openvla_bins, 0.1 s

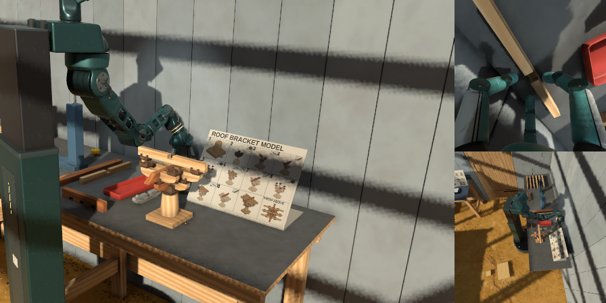R -214 63 1955, -7 96 28, -100 -8 4, 49, tips 0 -33 152, 29 17 153, -29 16 153. Base. Camera 696, 7 -96 -29

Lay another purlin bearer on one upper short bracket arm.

128 136 131 128 128 128 85 128 128 128 128 128 128 128 128 128 128 128 128
